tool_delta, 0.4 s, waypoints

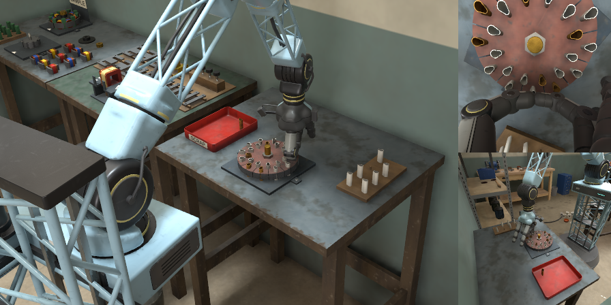R 128 940 1417, 0 100 0, 29 0 96, 0, tips 0 -11 154, 30 113 166, 0 7 157, -30 114 166. Camera 1814, -4 54 84, 100 7 0

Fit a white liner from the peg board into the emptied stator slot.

R502498522500500500500t500503501i500487508m500494499r500494504
